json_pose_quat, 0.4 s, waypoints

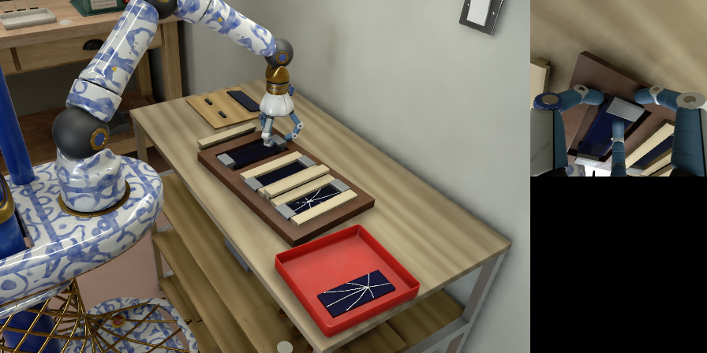R 564 -22 868, -2 -5 -100, -1 -100 5, 48, tips 0 -31 133, 29 16 134, -28 15 133. Base. Camera -147 -930 1592, 48 64 -59, 81 -58 3
{"arm": {"position": [0.564, -0.022, 0.868], "rotation": [0.025, 1.000, -0.005, -0.011], "gripper": 0.048, "thumb": [0.000, -0.031, 0.133], "index": [0.029, 0.016, 0.134], "middle": [-0.028, 0.015, 0.133]}, "base": [0.000, 0.000, 0.000]}

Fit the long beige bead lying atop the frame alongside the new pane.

{"arm": {"position": [0.563, -0.024, 0.887], "gripper": 0.049, "thumb": [0.000, -0.032, 0.133], "middle": [-0.029, 0.016, 0.134]}}
